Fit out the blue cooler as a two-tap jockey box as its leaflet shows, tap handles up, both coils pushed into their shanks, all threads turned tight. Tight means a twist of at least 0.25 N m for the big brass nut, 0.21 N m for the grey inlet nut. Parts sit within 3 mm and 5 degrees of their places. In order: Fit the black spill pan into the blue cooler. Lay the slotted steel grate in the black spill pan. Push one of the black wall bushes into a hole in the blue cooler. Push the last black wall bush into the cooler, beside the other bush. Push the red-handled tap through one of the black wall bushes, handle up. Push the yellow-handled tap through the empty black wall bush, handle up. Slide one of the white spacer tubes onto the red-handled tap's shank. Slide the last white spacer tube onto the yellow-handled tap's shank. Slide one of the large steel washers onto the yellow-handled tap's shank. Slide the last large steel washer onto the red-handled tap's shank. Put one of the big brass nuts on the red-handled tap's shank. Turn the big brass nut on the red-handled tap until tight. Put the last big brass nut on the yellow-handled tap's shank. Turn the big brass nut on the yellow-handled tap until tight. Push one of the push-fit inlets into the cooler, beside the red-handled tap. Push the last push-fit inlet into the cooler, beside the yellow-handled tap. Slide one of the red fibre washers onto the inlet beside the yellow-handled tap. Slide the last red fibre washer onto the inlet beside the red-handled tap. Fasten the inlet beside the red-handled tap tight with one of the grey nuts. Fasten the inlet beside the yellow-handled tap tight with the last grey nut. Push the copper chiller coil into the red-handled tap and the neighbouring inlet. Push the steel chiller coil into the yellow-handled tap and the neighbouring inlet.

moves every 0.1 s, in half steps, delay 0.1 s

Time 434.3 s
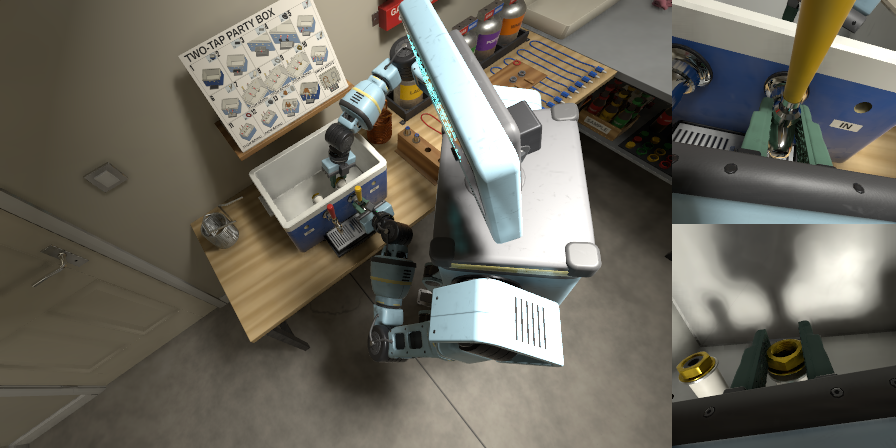C562 R466739414502600500584499553030e522656458 L484730390449534579584500554023e498733273

R514496508543502436500e399498403
R512494508537500442500e416510404
R507494503526500457500
hold
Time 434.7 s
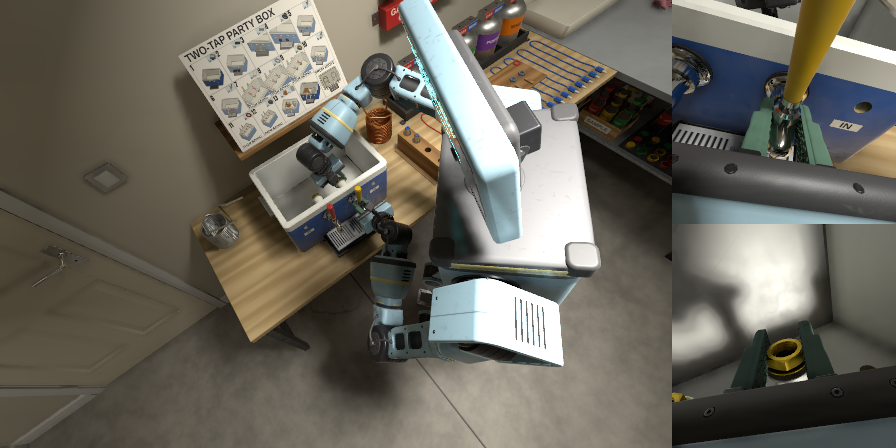C562 R468738416541588525574452547030e504657440 L484730390449534579584499554023e498732273

R503498499502500495500
hold
hold
R501498498500500500512
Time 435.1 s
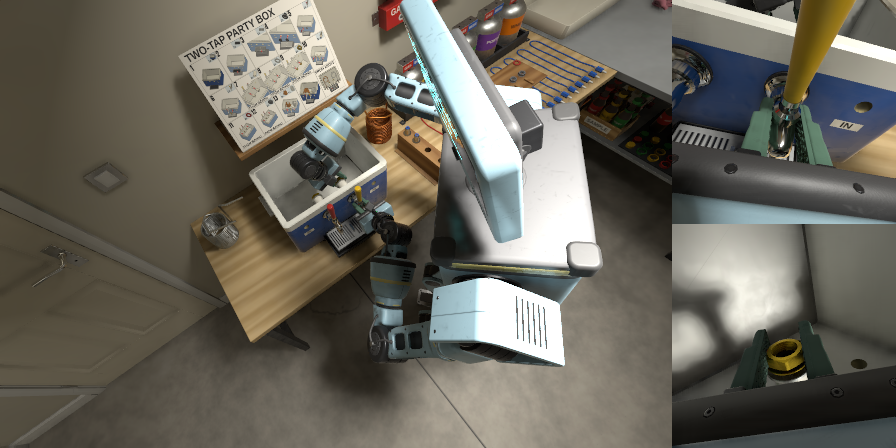C562 R468738416543586526573450546030e503657439 L484730390449534579584500554023e498732272

hold
hold
hold
R497502501493500510500
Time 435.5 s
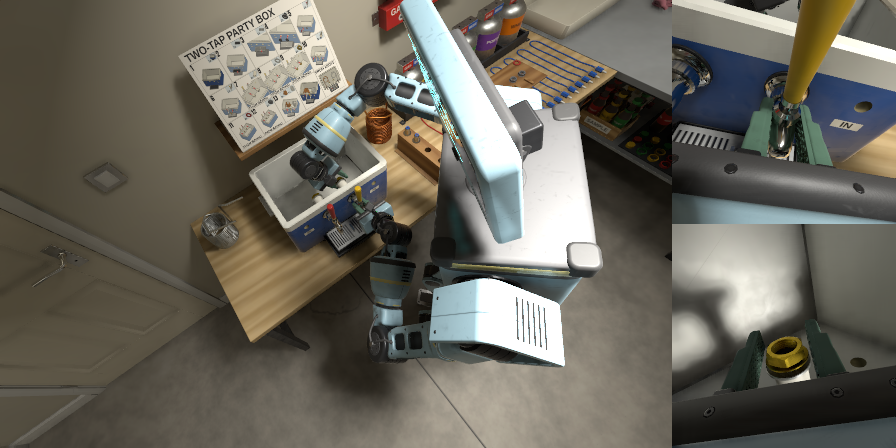C562 R469738416543586526573450546042e503657439 L484730390450534579584500554023e498732272

R492504498480500530500
R488506497469500549500
R487506494461500561500
R486502492458500569500
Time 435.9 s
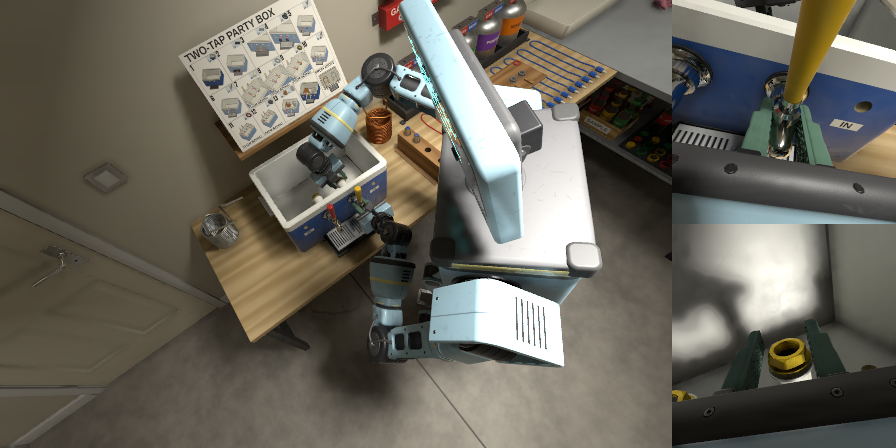C562 R467739415518598511583478552042e516655454 L484730390450534579584500554023e498732272

R484498491456500568500e614516587
R486496492457500564500e611526570
R488496492463500558500e600532555
R494494495474500543460
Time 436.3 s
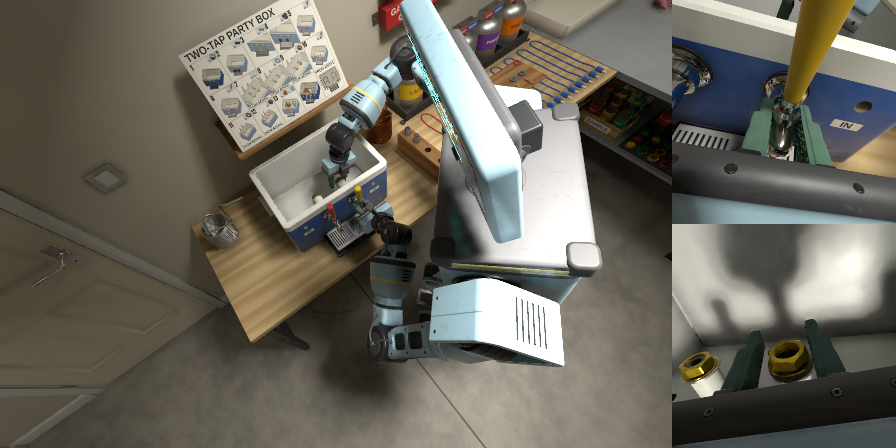C562 R464738413471594481580535550042e539660469 L484730390450534579584500554023e498732272

R496498498488498521460
R498500499497500507462
R498500499
R502502501506500487500
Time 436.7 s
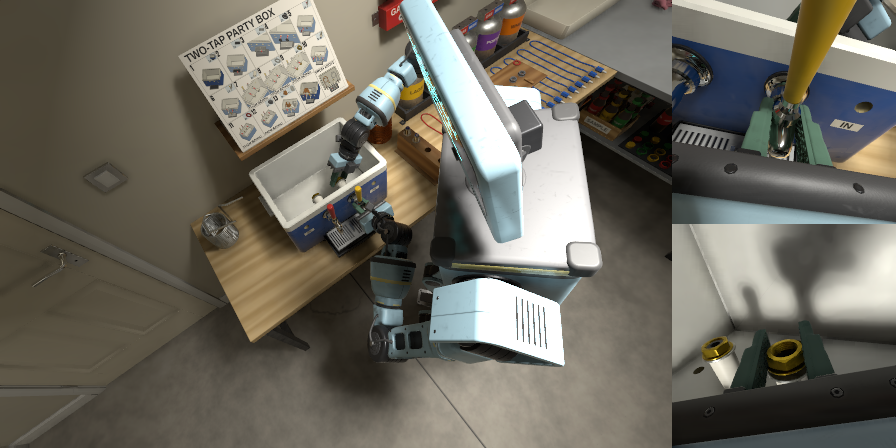C562 R463738413457586473573550546030e544662471 L484730390449534579584500554023e498732272

R505504504519500467500
R508506506531500451500
R509506509539502439500
R513504510543502434500
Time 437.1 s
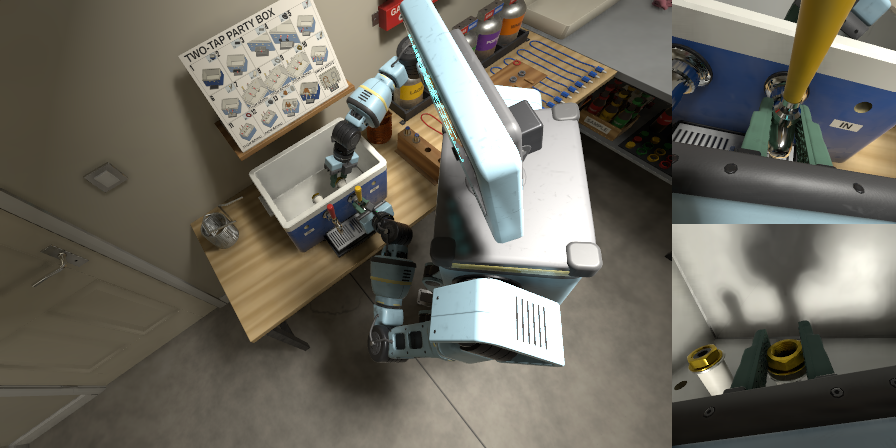C562 R465739414482598488582521552030e528657463 L484730390449534579584499554023e498733273

R513500510544502432500e385478406
R512496508543502436500
R510494507539502443500
R507494503527502460500
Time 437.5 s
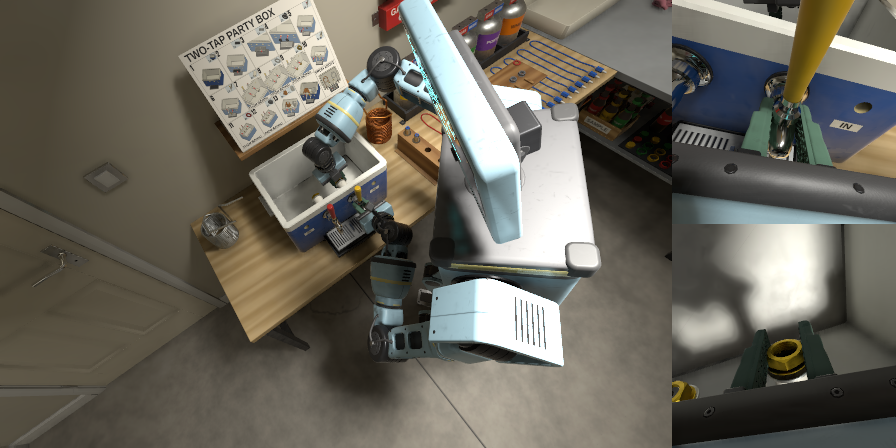C562 R468738416530594519579465550030e506655444 L484730390449534579584499554023e498733273

R504496502514500480500
R502498501504500495512
hold
hold
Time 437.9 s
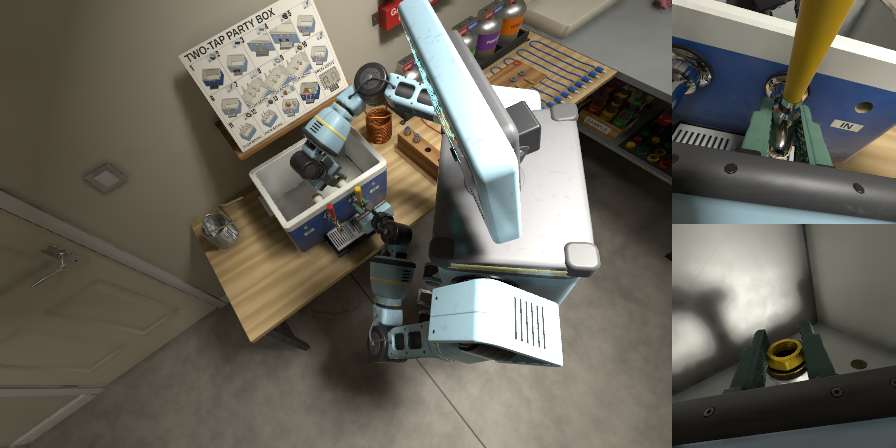C562 R468738416542587527573450546042e503657439 L484730390449534579584500554023e498733273

R500502500
R498504499493500510500
R495504498480500530500
R491504496469500549500
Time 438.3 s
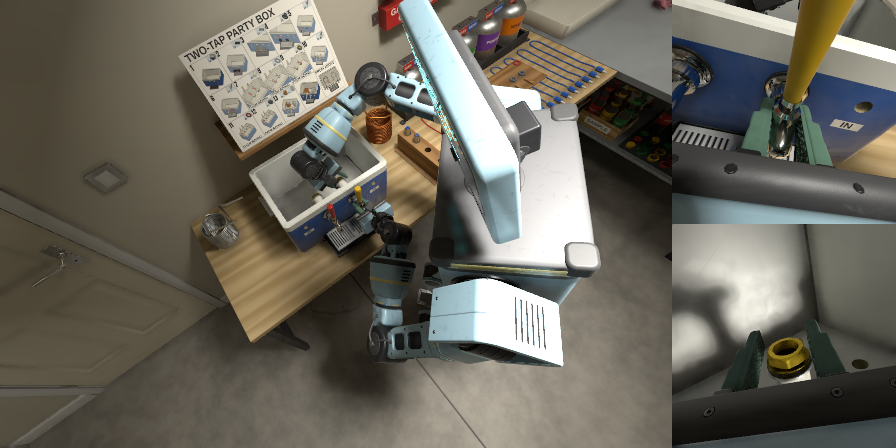C562 R468738416537590524576456548042e507656444 L484730390450534579584499554023e498733273

R487504494461500561500e590490592
R484502491457500566500
R484498491456500568500
R488498492457500564500
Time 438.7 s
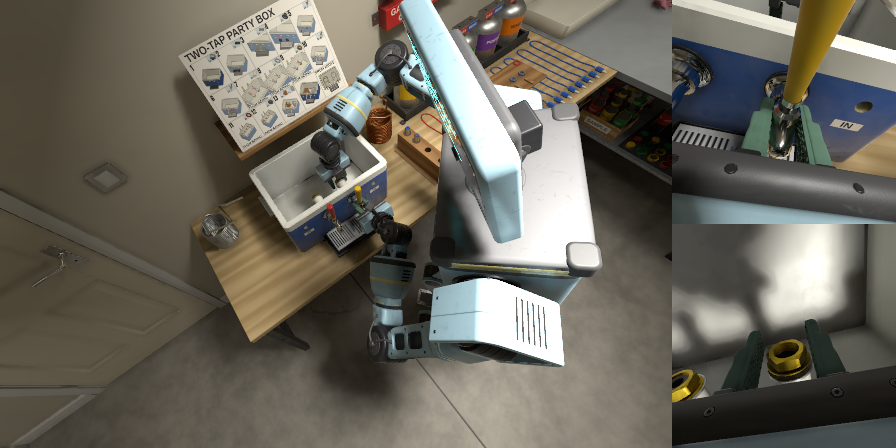C562 R465739414493600496584508553042e528657463 L484730390450534579584500554023e498732272

R488496492463498558500
R492496494474500543460
R497498497486500520460
R498498499496500505463
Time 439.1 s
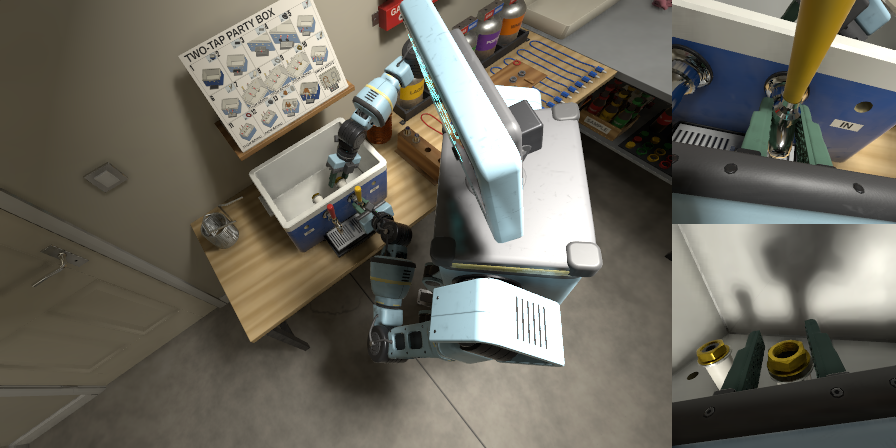C562 R463738413458587474574550546031e543663471 L484730390449534579584500554023e498732272

hold
R500500500507500490500
R505504504519500469500
R508506506531500451500e413462456
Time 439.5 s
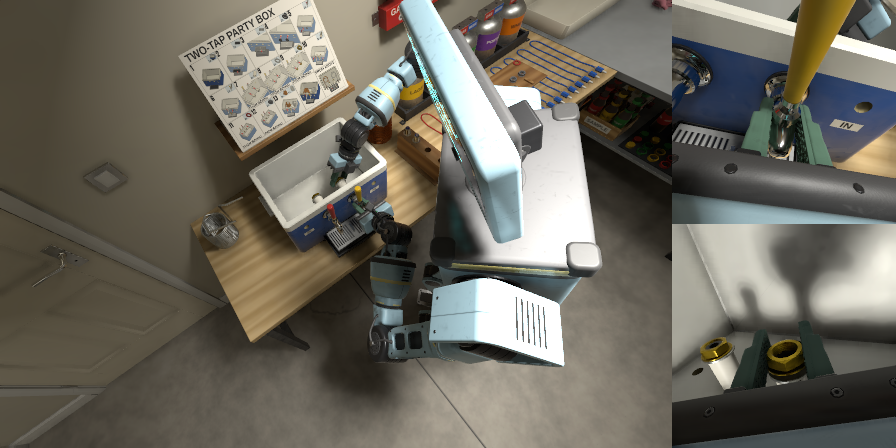C562 R464738413463590477576544548030e539661469 L484730390449534579584500554023e498733273

R512504508539502439500
R513502510544502432500
R514498508545502430500
R512496508543502436500
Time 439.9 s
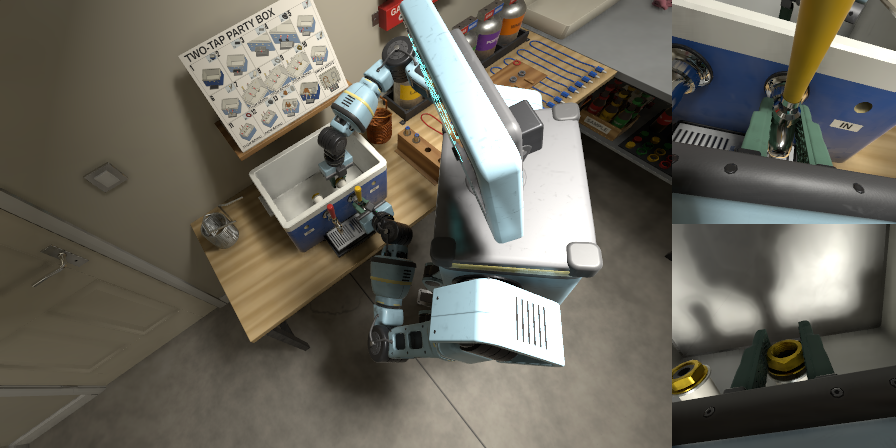C562 R467739415514599508583484553030e516655453 L484730390449534579584499555023e498733273

R510494507537502442500
R507494503527502460500
R504496502514502480500
R503498499502502495512
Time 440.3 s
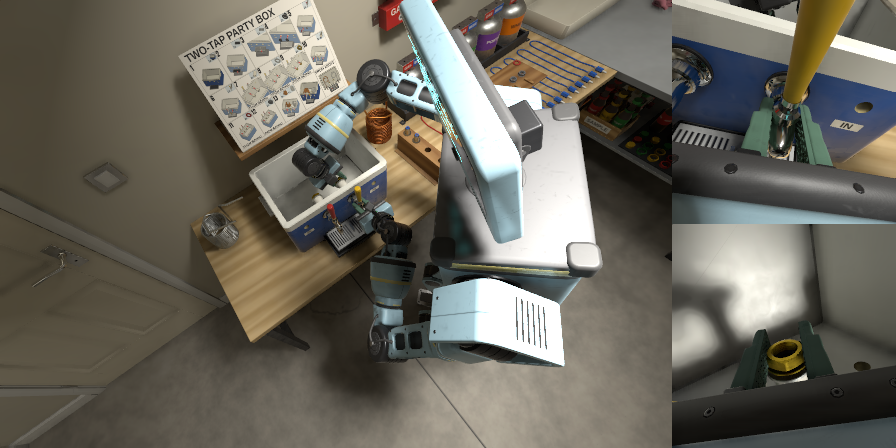C562 R468738416542587526573451547030e504657439 L484730390449534579584499554023e498732273

hold
R500498500500500500500
hold
R498502499493500510500e510488516
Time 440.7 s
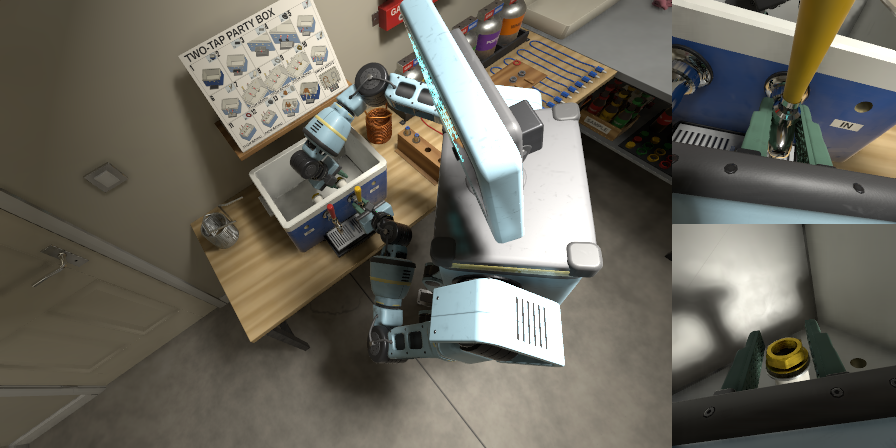C562 R468738416542587526573450546042e504657439 L484730390450534579584500554023e498732272

R493506497481500531500
R491506496469500549500
R489504495461500561500
R485502493457500566500
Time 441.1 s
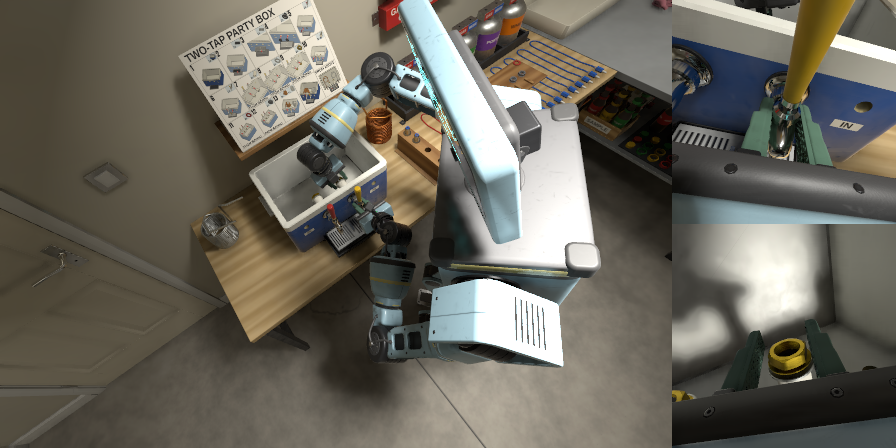C562 R467739415512599508584486553042e516654454 L484730390450534579584500554023e498733272

R484500491456500568500e611518584
R486496492457500564500
R491494491463500558500
R494496495475500541460
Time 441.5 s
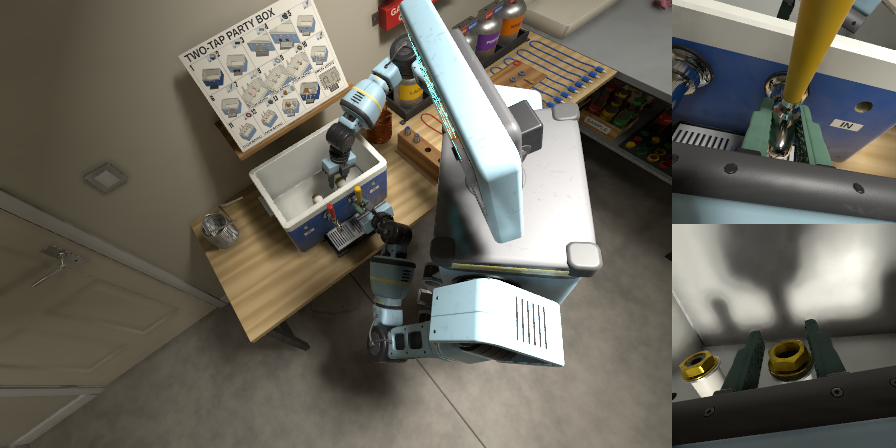C562 R464738413470594481579535550042e539660469 L484730390450534579584500554023e498732272

R496498498486500520460
R498500499496500505466
hold
R500502500507500490500
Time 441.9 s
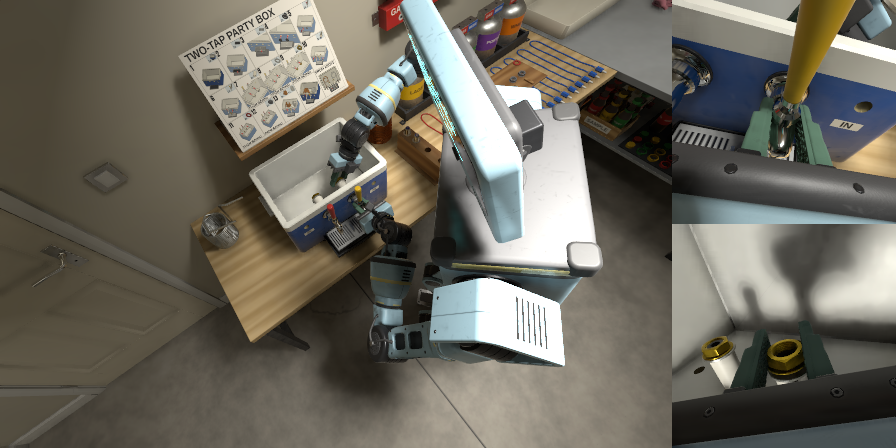C562 R463738413458587473574550546030e543662471 L484730390449534579584500554023e498732273

R505504504520500470500
R508506506532500449500
R512506508540502437500
R513504510543502434500e385468419
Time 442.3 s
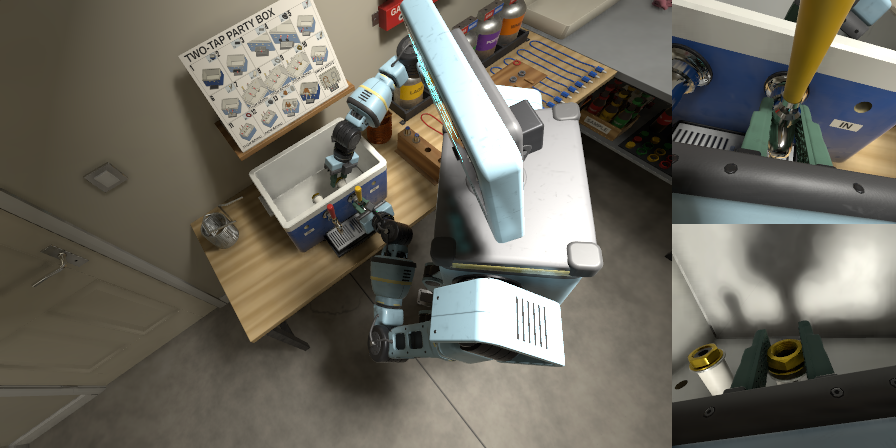C562 R465739414489599492584514553030e528656463 L484730390449534579584499554023e498733273

R513500510544502432500e386478404
R514496508543502436500
R512494508537502442500
R509494504526500457500
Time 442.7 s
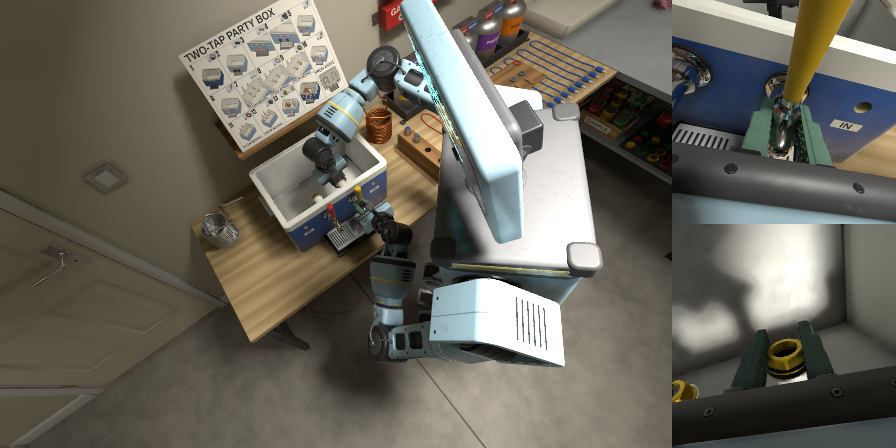C562 R468738416534591521577460549030e507655443 L484730390449534579584499554023e498732273

R504496502514500480500
hold
hold
R501500498
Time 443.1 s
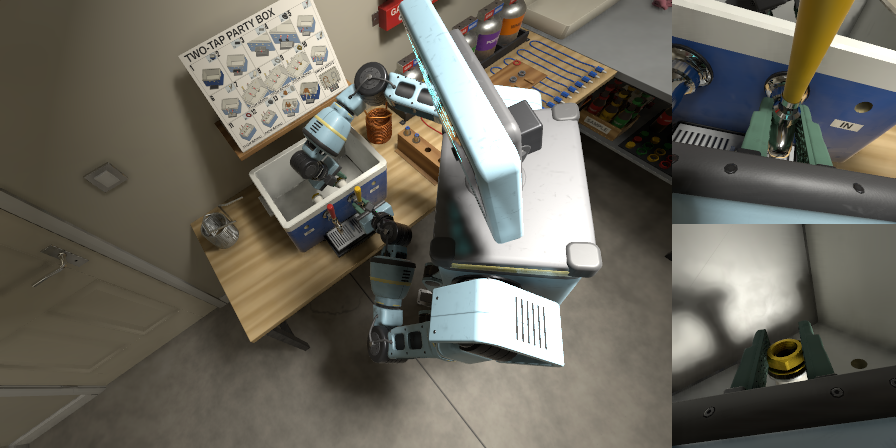C562 R468738416542587527574450546030e503656439 L484730390450534579584499554023e498732272

hold
hold
R502498496
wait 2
R501498498499500497512
hold
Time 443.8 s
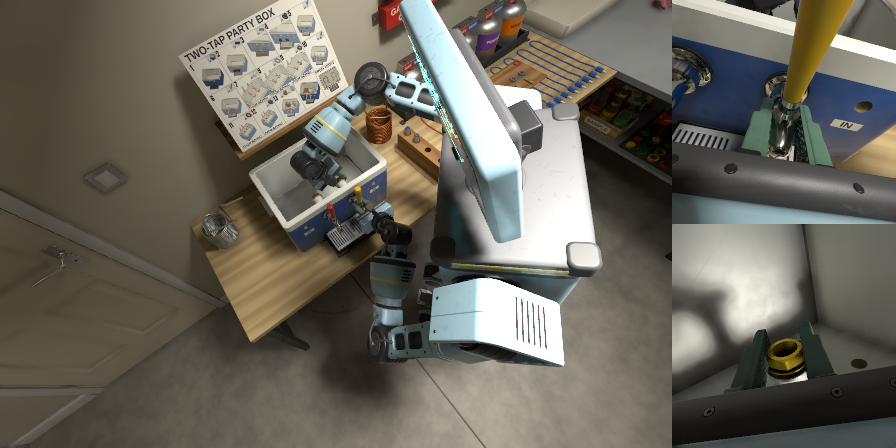C562 R469738416543587527573450546040e503656439 L484730390450534579584499554023e498732272

R501498498500500500500
hold
R497504501492500512500
R494506499480500530500
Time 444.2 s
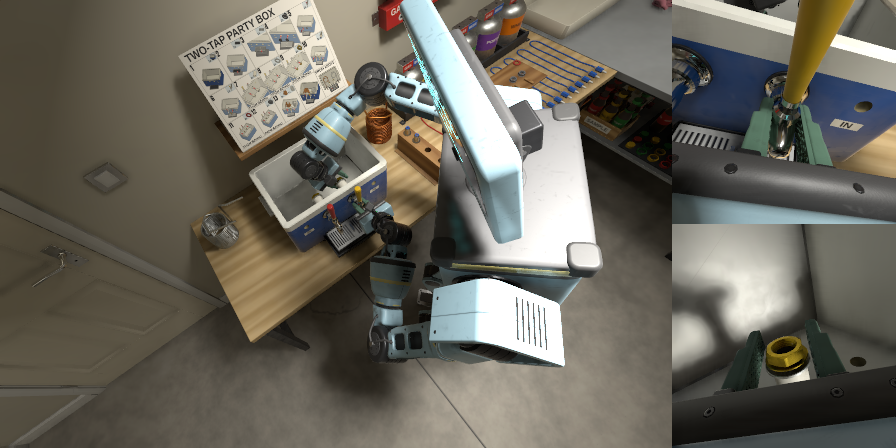C562 R468738416539588525575453547042e504656440 L484730390450534579584499554023e498732272

R491506496469500548500e565482578
R487504494461500561500e587488593
R486502492457500566500
R486500492456500568500
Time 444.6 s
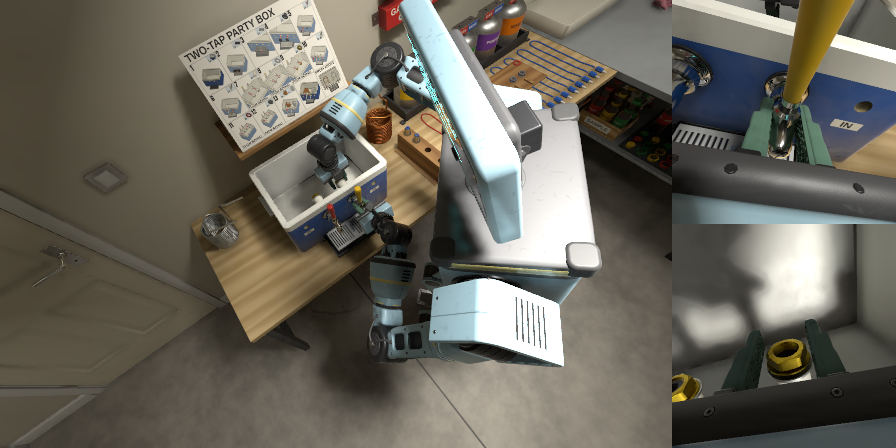C562 R466739414499600499585501553042e522654459 L484730390450534579584500554023e498733273

R486498492457500564500
R488496492463500558500
R492496494475500541460
R496498498486500520460
